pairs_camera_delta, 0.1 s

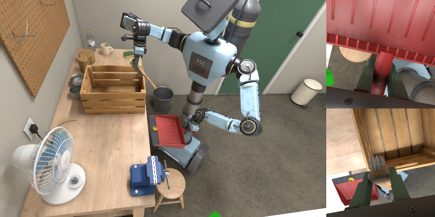R -160 -265 1070, -25 68 69, -13 -73 67, 30. L 151 165 1279, -46 64 62, -15 -74 66, 22. Camera 1851, 11 -68 -73

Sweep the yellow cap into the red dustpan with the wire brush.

R: position x=-8 y=-38 z=+34 rotation rx=+0.5 ry=+0.3 rz=-0.8 grip=-29 | L: position x=-1 y=+5 z=-6 rotation rx=-0.8 ry=-4.2 rz=+3.8 grip=-22
